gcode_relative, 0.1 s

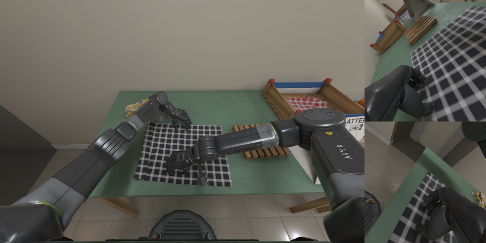R 304 21 25, 0 2 -100, 7 100 2, 41, tips 15 19 124, 21 75 125, 4 75 126, -13 75 122, -28 77 110. L 560 6 24, 0 -2 -100, 0 100 -2, 41, tips 15 -19 125, 21 -75 125, 4 -75 126, -13 -75 122, -28 -77 109. Base. Head 0 48. Camera 72 0 622, 67 0 -74, 0 -100 0

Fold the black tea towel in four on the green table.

T1 G91 G1 X-0.2 Y-0.1 Z-0.5 A0.0 B0.0 C0.0 S40.8
T2 G91 G1 X-0.4 Y0.1 Z-0.4 A0.0 B0.0 C0.0 S41.1
